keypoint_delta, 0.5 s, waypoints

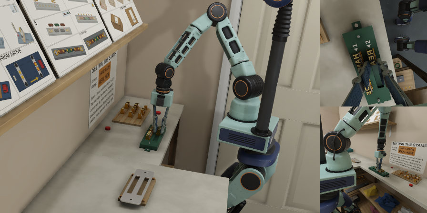R 73 796 1865, 0 100 0, 98 0 -19, 21. Base. Camera 1665, 3 35 94, 100 -10 0

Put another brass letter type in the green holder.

R499477503496500502505500500 B500500500
